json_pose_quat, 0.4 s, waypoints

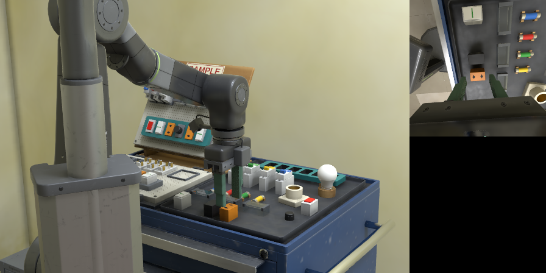R 230 -365 55, 0 0 -100, 55 -83 0, 50. Base. Camera -986 140 547, 90 -34 -26, -36 -93 -2
{"arm": {"position": [0.230, -0.365, 0.055], "rotation": [0.002, 0.958, 0.288, 0.000], "gripper": 0.050}, "base": [0.000, 0.000, 0.000]}

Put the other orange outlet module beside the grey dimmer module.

{"arm": {"position": [0.230, -0.365, 0.030], "rotation": [0.002, 0.959, 0.283, 0.000]}}
